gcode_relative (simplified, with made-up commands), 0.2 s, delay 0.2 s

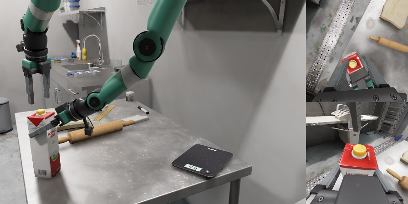R 476 -40 166, 83 28 -48, 32 -95 -1, 76. L 486 -59 275, 21 -11 -97, -4 -99 11, 53. Base. Camera -262 561 510, 44 -86 -27, -89 -45 0

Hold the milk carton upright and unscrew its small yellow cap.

T1 G91 G1 X0.2 Y-0.7 Z-0.2 A0.1 B-0.2 C0.0 S69.4
T2 G91 G1 X-6.9 Y6.2 Z-13.3 A0.8 B0.4 C-2.4 S52.6
